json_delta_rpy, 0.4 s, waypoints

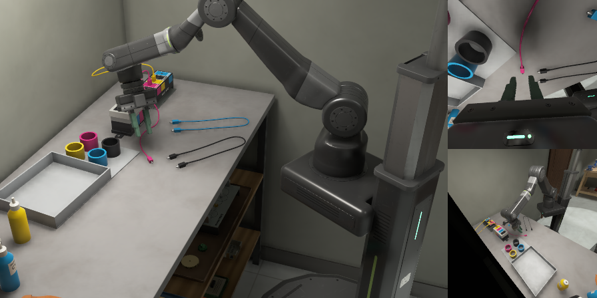R 538 338 925, -41 9 -91, -24 -97 1, 26. Base. Camera -735 1158 1810, 63 -57 -53, -67 -75 1

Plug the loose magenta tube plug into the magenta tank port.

{"arm": {"position": {"x": -32.5, "y": 7.7, "z": -68.1}, "rotation": {"roll": 0.6, "pitch": 0.6, "yaw": -0.5}}}
